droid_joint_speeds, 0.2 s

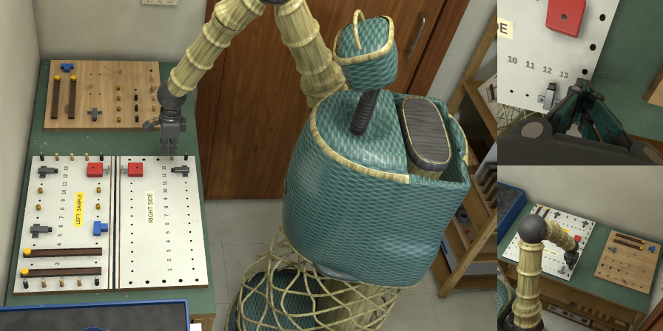R joints 154 -8 2 130 14 -25 -16, 559 -172 61, 0 0 -100, 15 -99 0, 0. Torso joints 577. Base. Camera 479 1203 1472, -9 -69 -72, -99 -1 14

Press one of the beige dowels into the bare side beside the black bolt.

[0.07, 0.00, -0.01, -0.01, -0.01, -0.08, 0.01, 1.00, 0.003, 0.000, 0.000, 0.00]
